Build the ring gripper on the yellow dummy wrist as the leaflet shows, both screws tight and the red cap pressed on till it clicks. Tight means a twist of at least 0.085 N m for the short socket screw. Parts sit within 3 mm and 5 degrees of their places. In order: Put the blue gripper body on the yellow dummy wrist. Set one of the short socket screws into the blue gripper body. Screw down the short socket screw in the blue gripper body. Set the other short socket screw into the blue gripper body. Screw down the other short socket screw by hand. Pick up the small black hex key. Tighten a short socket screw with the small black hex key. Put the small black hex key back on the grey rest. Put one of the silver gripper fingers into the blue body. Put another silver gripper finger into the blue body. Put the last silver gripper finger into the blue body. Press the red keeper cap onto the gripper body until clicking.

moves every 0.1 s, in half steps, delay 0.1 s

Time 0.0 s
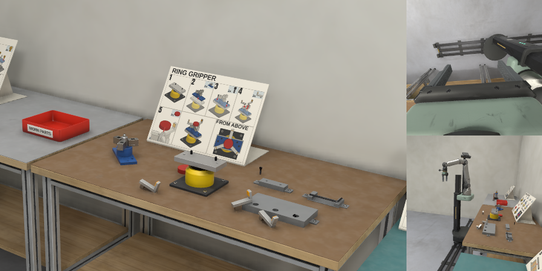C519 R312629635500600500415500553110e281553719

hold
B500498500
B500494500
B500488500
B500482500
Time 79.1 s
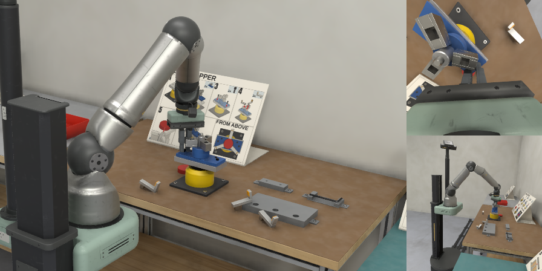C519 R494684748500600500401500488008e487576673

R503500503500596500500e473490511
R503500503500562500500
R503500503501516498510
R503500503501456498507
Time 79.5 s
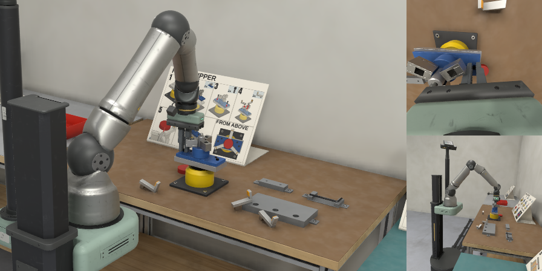C519 R494684748499600500410500544008e483574675

R503500503500410500500
R503500500500392500500e540518486
R500500503501390498500
R500502500500390500500
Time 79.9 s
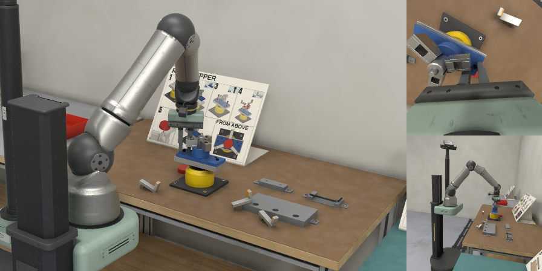C519 R494684749500600500402500480015e490577672

R498500499500390500500
R501500498500392500500e538524485
R500500500500404500500
R500502503500438500500
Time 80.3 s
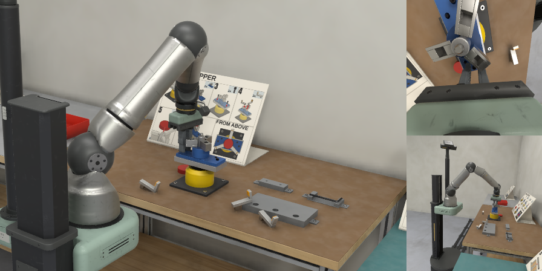C519 R494684749500600500448500415015e498582669

R499500502500484500485
R498500499500544500500
R500500500500590500500
R500500500500608500500e468478511
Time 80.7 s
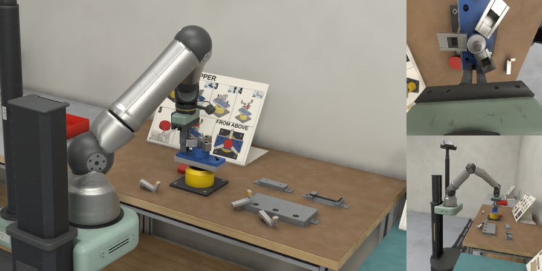C519 R494684749500600500451500413009e497581670

R502500501500610500500
R502500501500610500500
R502500501500610500500
R502500501500608500500
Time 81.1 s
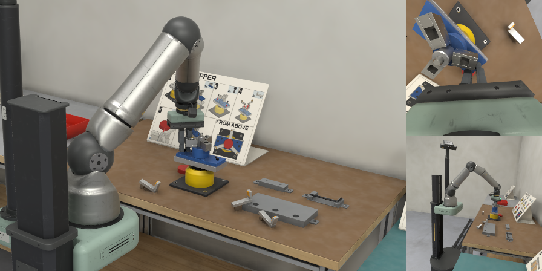C519 R494684749500600500401500488009e487576673

R503500503498596499500e473488511
R503500503500562497500
R503500503501528498500
R504500501501510498500
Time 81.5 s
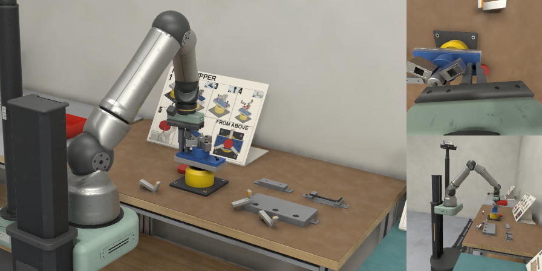C519 R494684749500600500410500543009e483574675

hold
hold
R500500500500500500500
hold
hold
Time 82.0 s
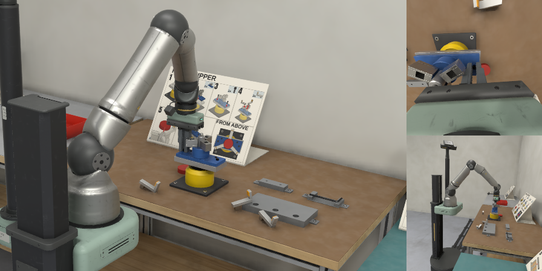C519 R494684749500600500412500548009e483574675

hold
R503500500500452500510
R504500501500406500506
R504500501500392500500
R499500504502392501500e538518485
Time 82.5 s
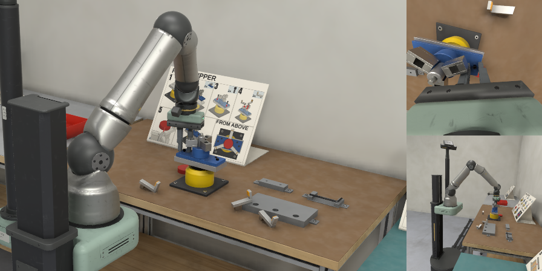C519 R495684748500600499400500505015e487576673

R497502503502390501500
R501500498500390500500
R500500500500392500500
R499500502500398500500e537526486
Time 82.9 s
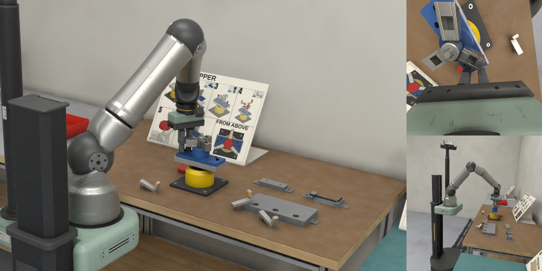C519 R494684749500600500429500429015e495580670

R500500500500430500500
R500500500500474500485
R500500500500534500500
R500500500500584500500
